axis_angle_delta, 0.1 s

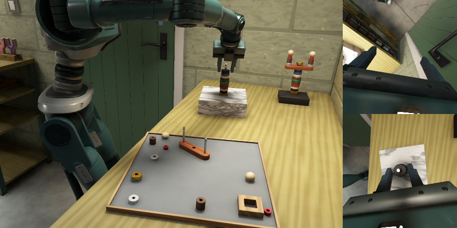R 558 -9 168, 11 49 -86, 97 -23 0, 39. L 330 350 305, 0 0 -100, 0 100 0, 110. Base. Camera 220 -1041 436, 11 91 -40, 99 -12 1

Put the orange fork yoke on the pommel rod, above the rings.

right position: -0.5 -2.2 1.6; rotation: 0.01 -0.01 1.00 2.9
left position: 0.0 0.0 0.0
base: 0.0 0.0 0.0
